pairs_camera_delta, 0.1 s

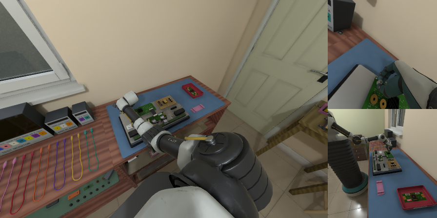R -267 9 866, 0 69 72, -51 -62 59, 6, tips 16 36 124, 24 58 126, 7 55 125, -9 41 61, -21 40 55. Base. Head -46 46. Camera 713, 1 -69 -72

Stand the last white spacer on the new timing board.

position x=+8 y=-15 z=-23 rotation rx=+0.1 ry=+0.0 rz=+0.0 grip=-6 thumb thumb_x=+0 thumb_y=+7 thumb_z=-2 index index_x=-1 index_y=-5 index_z=-1 middle middle_x=+0 middle_y=-4 middle_z=-2 ring ring_x=-1 ring_y=+0 ring_z=-3 little little_x=+0 little_y=+0 little_z=-2 | base forward=+0 left=+0 turn_left=+0.0
